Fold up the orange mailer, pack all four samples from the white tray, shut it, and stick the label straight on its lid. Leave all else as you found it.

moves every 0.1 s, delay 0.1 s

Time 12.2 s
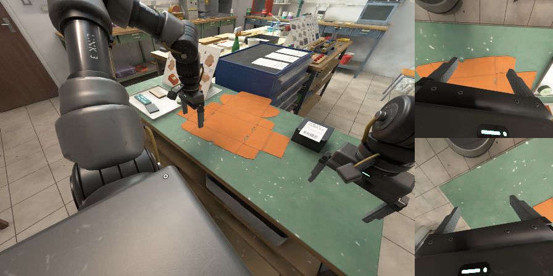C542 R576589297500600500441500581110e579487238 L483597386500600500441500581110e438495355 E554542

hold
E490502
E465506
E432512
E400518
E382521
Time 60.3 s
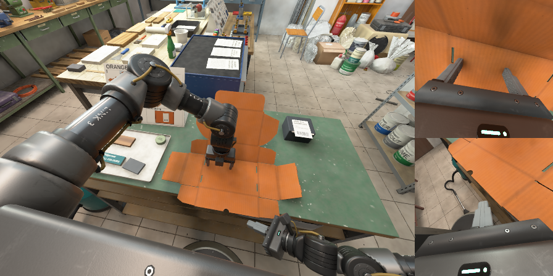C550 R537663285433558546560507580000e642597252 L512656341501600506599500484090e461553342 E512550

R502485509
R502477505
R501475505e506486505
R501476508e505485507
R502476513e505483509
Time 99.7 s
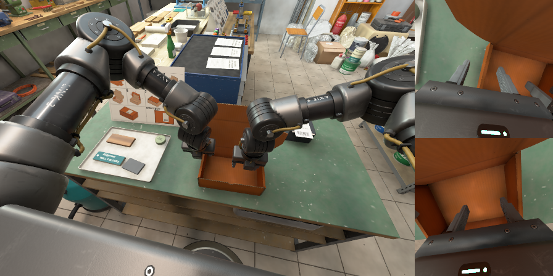C550 R536636330502598518599501485067e588540315 L491632343504594533599499490069e443533342 E512550

R540475497501500515460 L425506527493468496500
R550483495501500519461 L426506525493468496500e426506487
R556486493502499521500 L428504523494468496500e432505482
R559487493502499522500 L428503524494468496500e436506478
R559488494502500522500 L427505525494468496500e440506475
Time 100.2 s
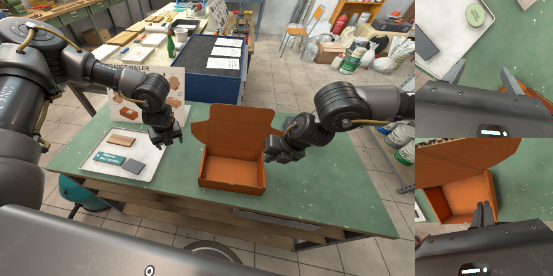C550 R555623328477595520595526486000e625538294 L456634354496598521591494542079e407535337 E512550

R557487495502500522500 L425506526494468496500
R553488495502500521500 L425506525494468496500
R537492496502500514500 L426505525494468496500
L427505525494468497500
L430508524494471497500e482508488
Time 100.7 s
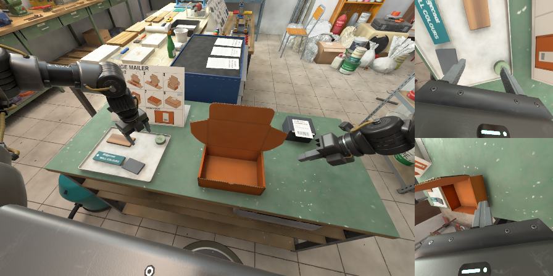C550 R580617326447582523582556487000e651546260 L420635366496600509556495583079e382539326 E512550

L435512522495475497500e492509495
L447519516497483498500e494514497
L463523509e497521499
L480517503500497501500e496518499
Le498507500
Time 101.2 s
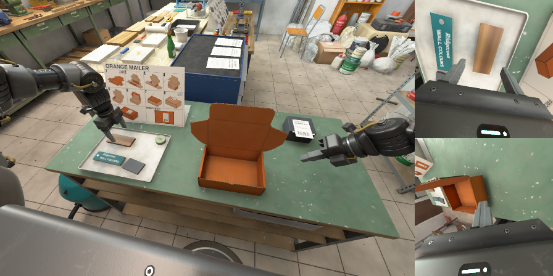C550 R581617326446581523581557487000e652546259 L392642375499600500523501597079e377545322 E512550

hold
hold
hold
hold
hold
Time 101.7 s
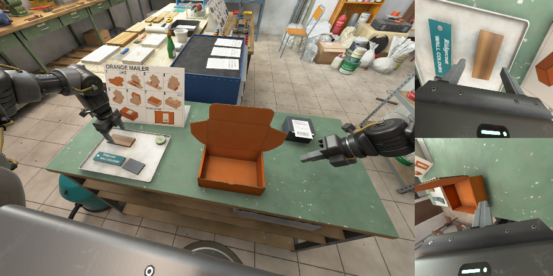C550 R581618326446581523581557487000e652547259 L390645375498600500522500597079e377548323 E512550

R500499498 L500499499
hold
L500499499
hold
hold
L500502500
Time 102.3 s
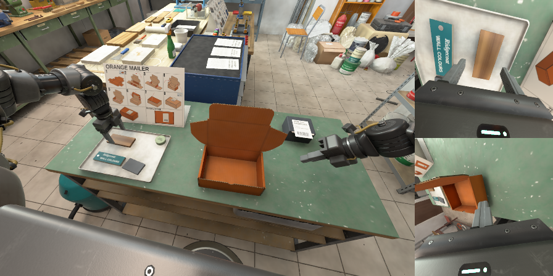C550 R581618326446581523581557487000e652547259 L390645375498600500523500597079e376548322 E512550

L499513502500501498500
L498524504500501497500
L498528504
L499524502500500499466
L500516500
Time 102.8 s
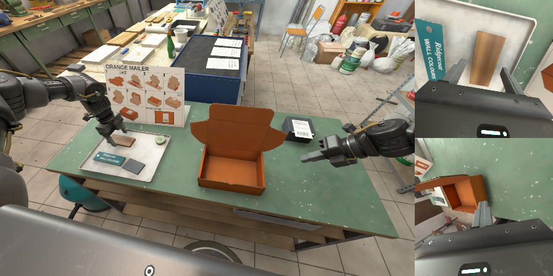C550 R581618326446581523581557487000e652547259 L390653376500600500523500597079e378552324 E512550

L500508500
hold
R500500499
hold
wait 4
L501485499
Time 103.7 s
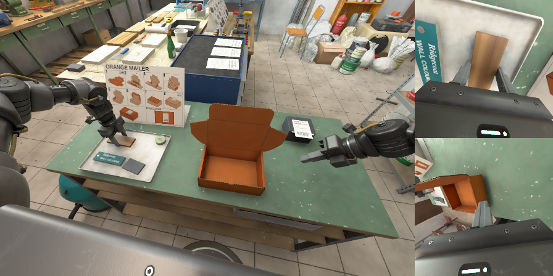C550 R581618325446581523581557487000e652547259 L390656376501600500523500597054e379555324 E512550

L505470496
L520464488500499500500
L537468479500498500500
L552474471e496484496
L561478466500498500500e503486501
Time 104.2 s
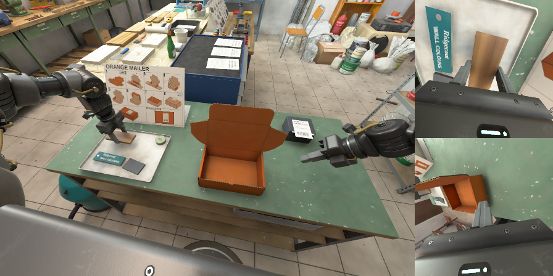C550 R581618325446581523581557487000e652547259 L397645372500600501522499598054e375548321 E512550

Re500498500 L565480463499498500500
L566479463499497500500
L567479463
L568481463499498499500e531483520
L568483466499498499500e543481524
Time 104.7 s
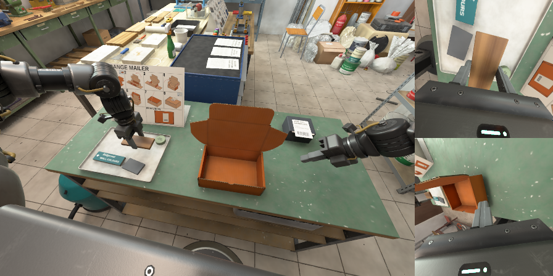C550 R581617325446581523581557487000e652546259 L427634356500600501518499598054e380542325 E512550

L569486469499498500500e552482527
L571490474499498500500e559490528
L574495478e567493526
L576499483
L577502485
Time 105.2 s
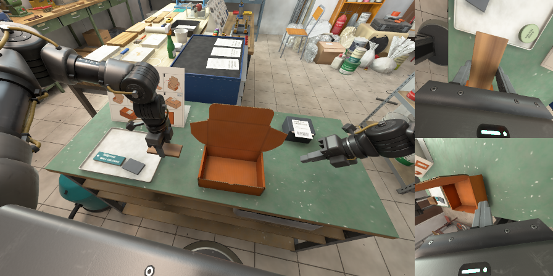C550 R581618325446581523581557487000e652546259 L460628342500600501515499599054e405535337 E512550

L577502487
L576503487
L574503488e574499500
L570505488e573493493
L558508491e560498491
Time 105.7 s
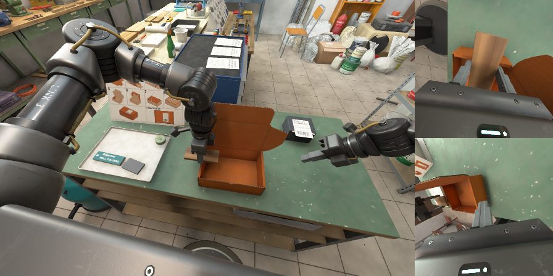C550 R581617325446581523581557487000e652546259 L497629336500600500515500599054e442536343 E512550

L544512492e544505492
L524509496e525507495
L509505499
hold
hold
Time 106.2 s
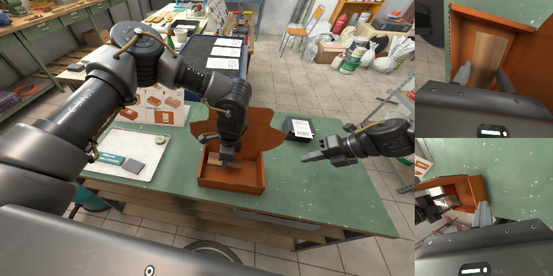C550 R581617325446581523581557487000e652546259 L516633333500600500515500599054e461537340 E512550

hold
L500499500
hold
hold
L499499500
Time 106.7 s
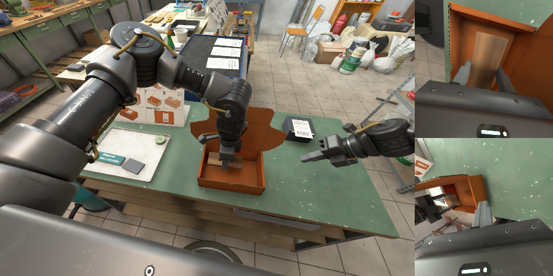C550 R581617325446581523581557487000e652546259 L516633333500600500515500599054e461537340 E512550

L499499500
hold
hold
L500519501
L500538501
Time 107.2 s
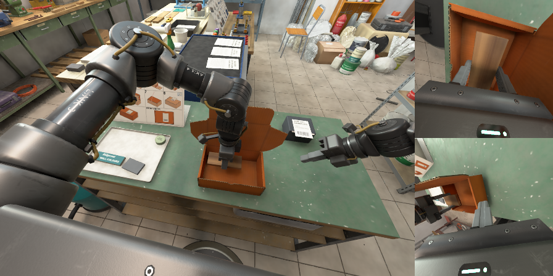C550 R581617325446581523581557487000e652546259 L516633333500600500515500599054e461537340 E512550

L500551501
L500548502
L500537501
L500524500500499500514
L500511499
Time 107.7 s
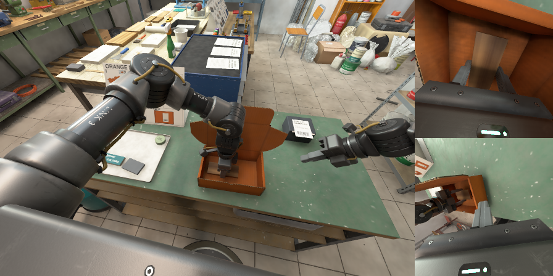C550 R581617325446581523581557487000e652546259 L516654334500600500515500599054e464552340 E512550

L500505499
hold
hold
hold
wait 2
L499474500e497477502
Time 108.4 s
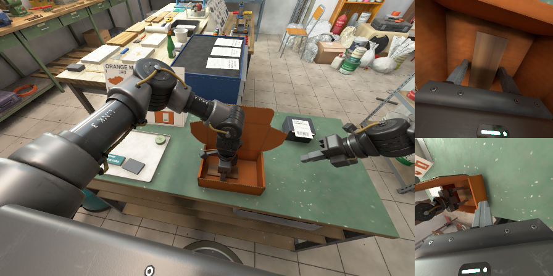C550 R581617325446581523581557487000e652546259 L516656334500600500514500599068e464555340 E512550

L498450501e492459502
L492437502e485449502
L482444501e477458502
L465457505e460467505
L448471508e446476506
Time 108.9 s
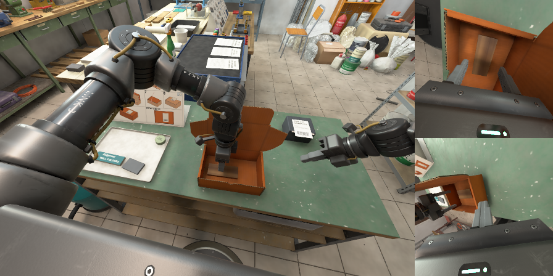C550 R581617326446581523581557488000e652546259 L511634334500600500515500599068e459539341 E512550

L433483511e433484505
L423489512e424489501
L419494512e419493496
L419497511500501500500e420496489
L419500511e421498483
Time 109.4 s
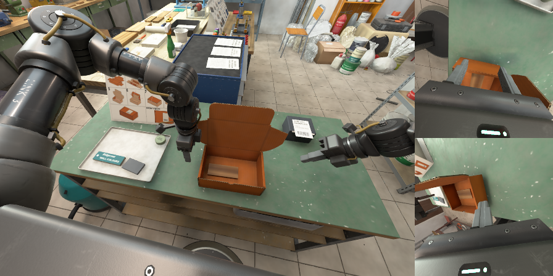C550 R581617325446581523581557487000e652546259 L478626339500600500515500599068e427531341 E512550

L420504509500502501500
L419507509500502501500
L419511508500502501500
L419512508500502500500e434512463
L419513507500502500500e439512459
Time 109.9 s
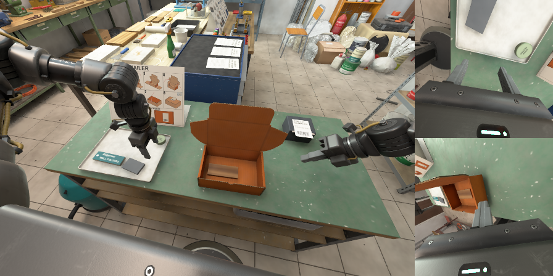C550 R581617325446581523581557487000e652546259 L439629344500600500518500598068e390533330 E512550

L419512507500503500500e445512457
L421513507500503501500
L425514508
L430517507500502501500
L442522506e478520475
